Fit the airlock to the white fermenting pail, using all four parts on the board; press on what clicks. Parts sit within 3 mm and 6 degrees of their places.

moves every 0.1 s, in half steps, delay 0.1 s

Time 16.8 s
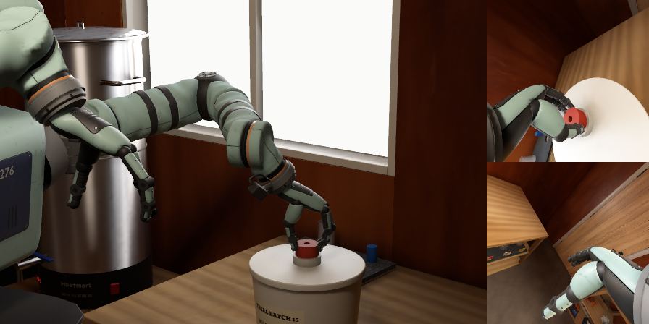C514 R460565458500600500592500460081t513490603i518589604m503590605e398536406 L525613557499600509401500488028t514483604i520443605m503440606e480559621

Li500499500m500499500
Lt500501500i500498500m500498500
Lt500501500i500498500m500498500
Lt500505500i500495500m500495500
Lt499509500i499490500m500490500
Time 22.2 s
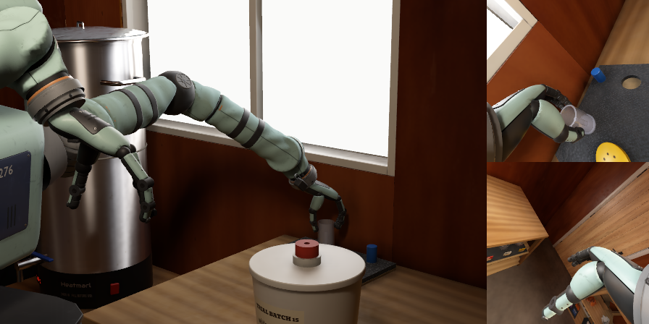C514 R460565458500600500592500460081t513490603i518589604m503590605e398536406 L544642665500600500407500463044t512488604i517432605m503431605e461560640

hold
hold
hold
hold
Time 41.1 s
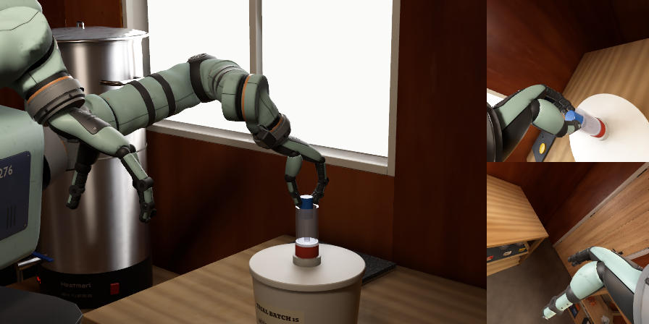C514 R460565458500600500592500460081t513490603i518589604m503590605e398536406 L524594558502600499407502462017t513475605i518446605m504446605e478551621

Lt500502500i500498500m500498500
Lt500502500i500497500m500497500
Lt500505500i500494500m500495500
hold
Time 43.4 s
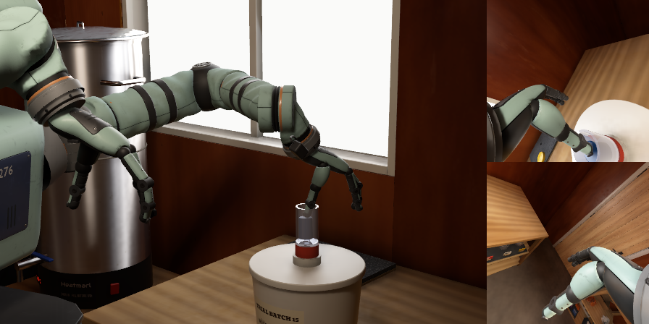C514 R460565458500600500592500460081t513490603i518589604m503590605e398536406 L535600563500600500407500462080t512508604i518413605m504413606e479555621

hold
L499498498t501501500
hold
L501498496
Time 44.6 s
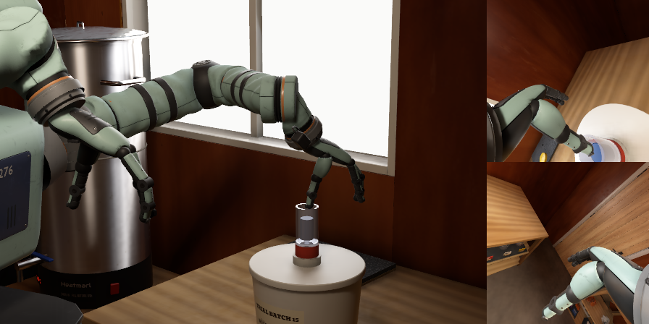C514 R460565458500600500592500460081t513490603i518589604m503590605e398536406 L536595562500600500407500462080t513509604i518413605m504413606e480554620

hold
hold
hold
L496490508t499498501i500501501m500502500
L496484518
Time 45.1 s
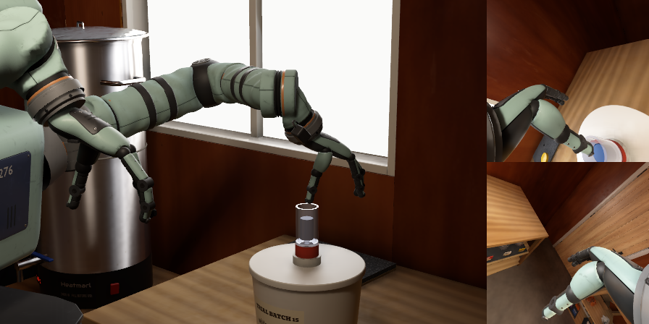C514 R460565458500600500592500460081t513490603i518589604m503590605e398536406 L536593562500600500407500462080t513509604i518413605m504413606e480553620

L494488536
L493500556t500496501i500501500m500501500
L492520577t500495500i500505499m500507499
L490536591t500495500i500508499m500509499
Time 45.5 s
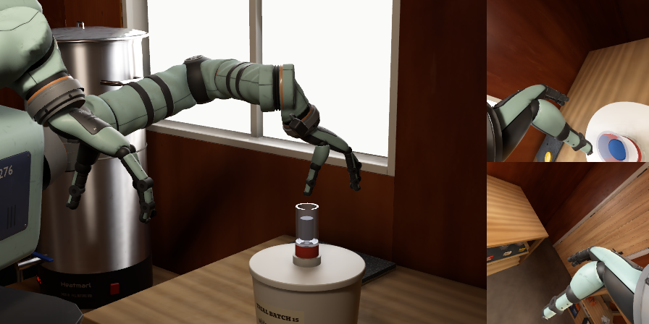C514 R460565458500600500592500460081t513490603i518589604m503590605e398536406 L536592570500600500407500462078t513506604i518416606m504414606e475552626

L489540593t500497500i500506499m500505500
L491540593t500496500m500504501
L491542593t500499500m500501500
L491542593t500496500i500503500m500502500
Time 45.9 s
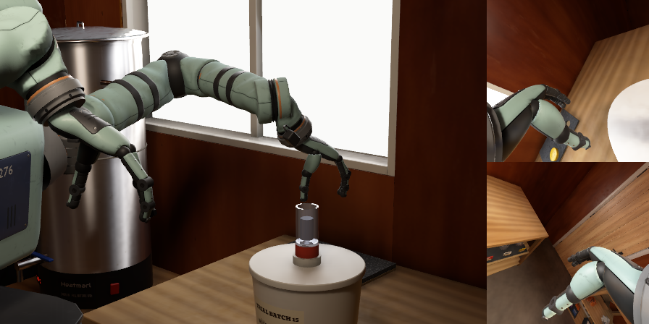C514 R460565458500600500592500460081t513490603i518589604m503590605e398536406 L534601590500600500407500462065t513501605i518424605m504422605e461550637

L491540593t500499500i499500500
L489540593t500499500i500501500m500501500
L489542593t500499500i500499500
L492540594
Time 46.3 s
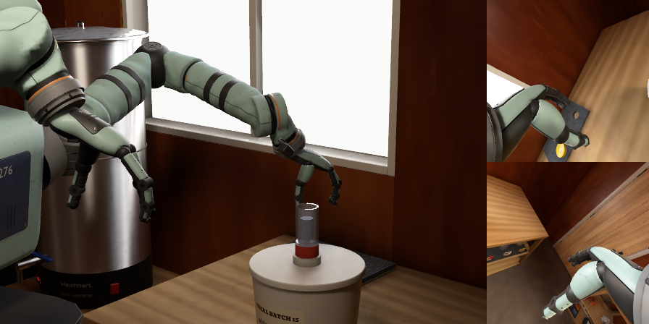C514 R460565458500600500592500460081t513490603i518589604m503590605e398536406 L533612611500600500407500462061t513498605i517425605m504424605e450546642

L491540593i500499500
L490540591
L490540591
L491542593
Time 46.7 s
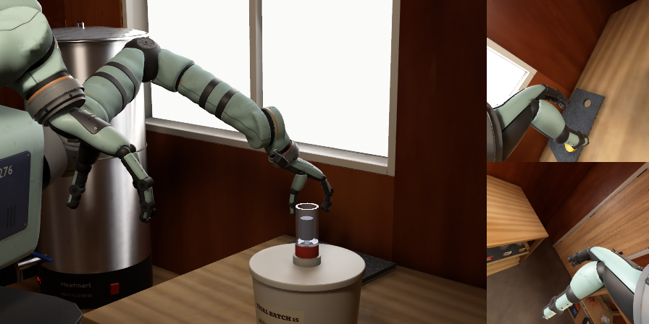C514 R460565458500600500592500460081t513490603i518589604m503590605e398536406 L531620630500600500407499462060t513497605i518424605m504424605e446544643

L492548588
L491554580
L493560562
L495562544
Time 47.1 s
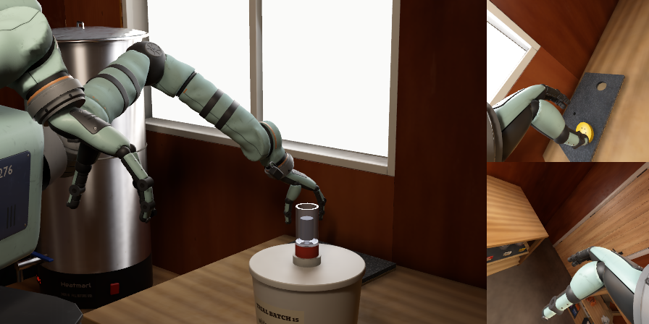C514 R460565458500600500592500460081t513490603i518589604m503590605e398536406 L530632650499600500407499462060t513497605i518424605m504424605e448546643

L496550525
L497532510
L497514503
hold
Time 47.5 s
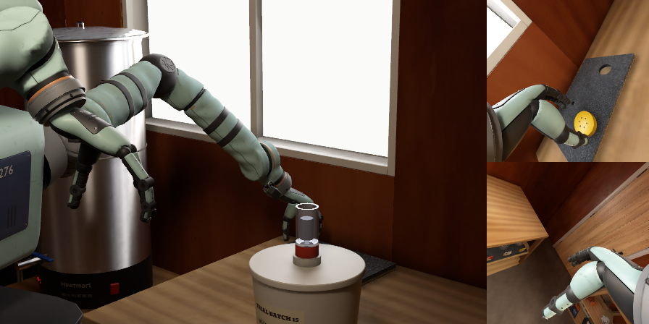C514 R460565458500600500592500460081t513490603i518589604m503590605e398536406 L529645659499600500407499462060t513497605i518424605m504424605e453552643

hold
hold
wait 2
L499496496
hold
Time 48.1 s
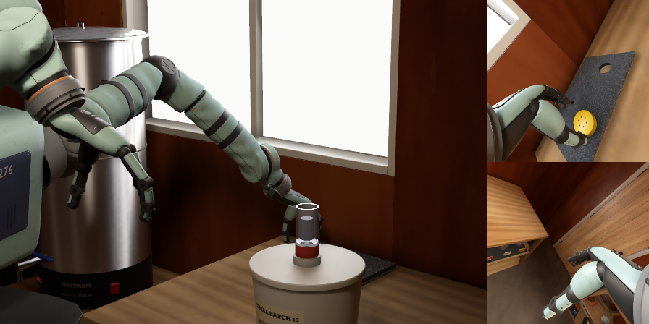C514 R460565458500600500592500460081t513490603i518589604m503590605e398536406 L529646659500600500407500462060t513497605i518424605m504424605e453553643

hold
hold
L497514499
L497532499t500497500i500503500m500502500
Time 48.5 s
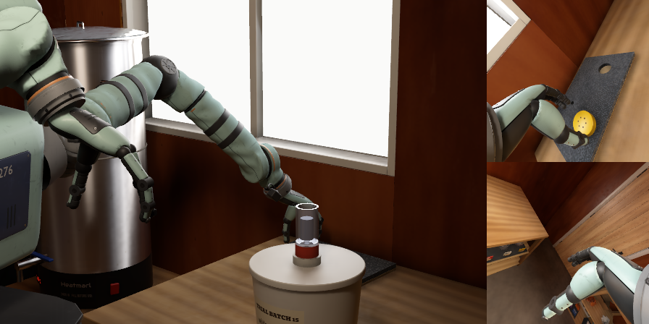C514 R460565458500600500592500460081t513490603i518589604m503590605e398536406 L529646659500600500407500462060t513497605i518424605m504424605e453553643

L497536499t500499500i500502500
L497530499i500501500m500501500
L497514499t500495500i500503500m500502500
L497500499t500501500i500501500m500501500
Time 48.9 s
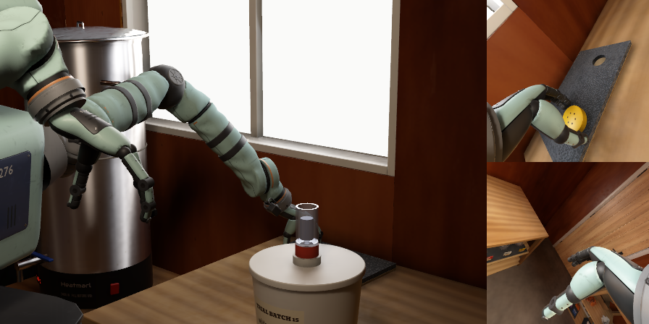C514 R460565458500600500592500460081t513490603i518589604m503590605e398536406 L529654659499600500407499462057t513496605i517426605m504426605e456558643

Lt500497500i500503500m500502500
Lt500501500i500499500m499500500
Lt500499500i500502500m500503500
Lt500497500i500505500m500505500
Li500505500
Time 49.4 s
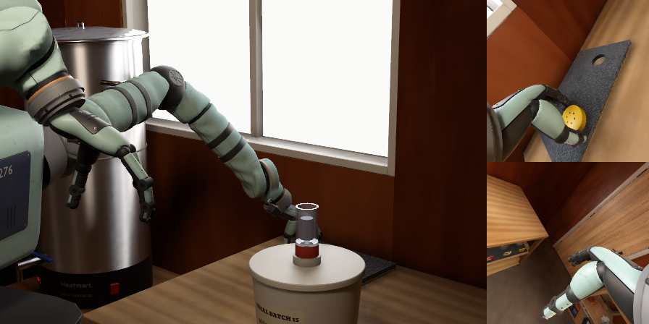C514 R460565458500600500592500460081t513490603i518589604m503590605e398536406 L529654659500600500407500462053t513494605i517429605m503428605e456558643

Lt500497500i500505500m500505500
Lt500497500i500505500m500505500
Lt500497500i500505500m500505500
Lt500496500i500505500m500505500
